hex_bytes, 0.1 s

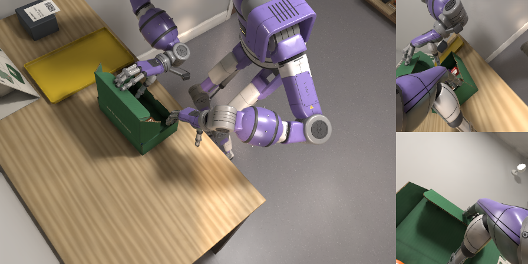R -92 1034 722, -63 52 -58, -39 -85 -35, 96, tips 15 -13 123, 21 105 124, 4 109 125, -12 106 122. L 100 1114 629, -17 97 -14, 69 1 -73, 96, tips 15 12 123, 21 -102 125, 5 -106 125, -13 -107 121. Base. Camera 1201, 11 87 49, 99 -13 0

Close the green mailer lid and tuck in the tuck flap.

80580A8347E08037FE0008008008008008008008008008008008008008008008008008008001A7800800800800800800800800800800800800800800800
